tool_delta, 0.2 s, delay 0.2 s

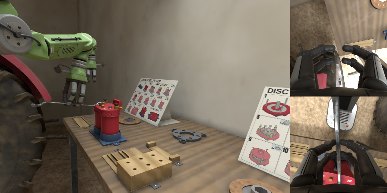R -303 133 705, -16 97 -17, -71 0 71, 6, tips 18 -12 146, 18 10 145, -18 10 145, -18 -12 146. L -366 77 1182, 0 100 -1, 33 0 -94, 15, tips 19 15 131, 18 -16 131, -18 -15 131, -18 16 131. Base. Camera 1109, 0 14 99, 100 -2 0

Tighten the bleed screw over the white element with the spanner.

R499502507499497502494t500529483i500463474m500465478r500539474 L500500500500500500501t500500500i500500500m500501500r500500500 B500500500
